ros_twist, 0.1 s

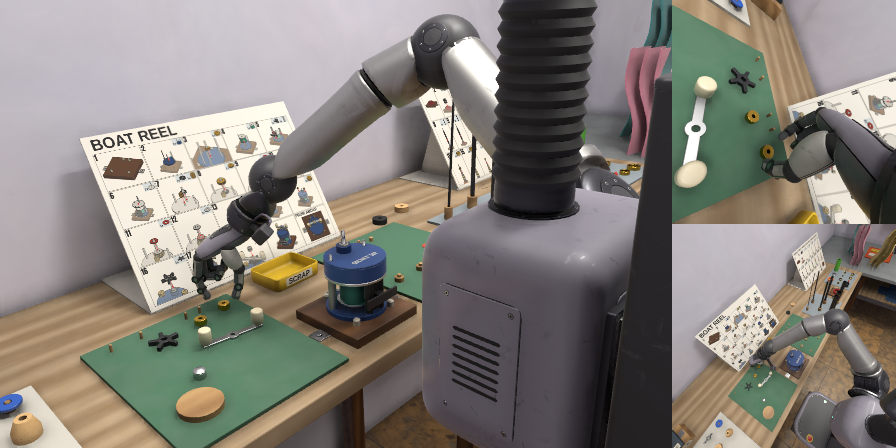R 553 0 29, 0 0 -100, 76 65 0, 20, tips 12 17 104, 13 62 105, 5 36 62, -8 34 55. Base. Camera -158 409 429, 69 -64 -35, -69 -72 -5

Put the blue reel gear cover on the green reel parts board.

twist: {linear: {x: -0.030, y: -0.035, z: 0.146}, angular: {x: 0.00, y: 0.01, z: -0.53}}
gripper: {position: 0.020}
thumb: {thumb_x: 0.000, thumb_y: 0.000, thumb_z: 0.000}
index: {index_x: 0.000, index_y: 0.000, index_z: 0.000}
middle: {middle_x: 0.000, middle_y: 0.000, middle_z: 0.000}
ring: {ring_x: 0.000, ring_y: 0.000, ring_z: 0.000}
cmd_vel: {linear: {x: 0.000, y: 0.000}, angular: {z: 0.00}}
